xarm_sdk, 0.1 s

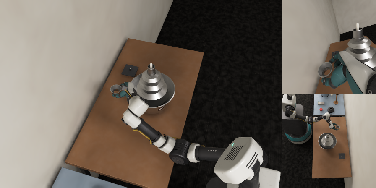R 758 -330 247, 84 -2 -54, -3 -100 0, 31, tips 16 14 124, 16 74 125, 6 45 63, -10 43 56, -22 42 51. Base. Camera 249 438 1397, 27 -55 -79, -92 -39 -4
arm.set_servo_cartesian([758.3, -329.9, 247.3, -179.8, -57.3, -1.7])
arm.set_gripper_position(272)
arm.move_thumb(15.5, 13.9, 124.5)
arm.move_index(15.5, 74.3, 125.4)
arm.move_middle(6.2, 44.9, 63.0)
arm.move_ring(-10.5, 43.0, 55.7)
arm.move_little(-22.1, 42.0, 50.9)
base.move(0.0, 0.0, 0.0)

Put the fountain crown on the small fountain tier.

arm.set_servo_cartesian([737.3, -348.6, 290.7, -179.9, -57.3, -1.7])
arm.set_gripper_position(135)
arm.move_thumb(17.5, 37.0, 120.5)
arm.move_index(17.8, 51.9, 120.4)
arm.move_middle(6.2, 44.4, 63.6)
arm.move_ring(-10.7, 43.3, 55.6)
arm.move_little(-21.7, 42.0, 50.8)
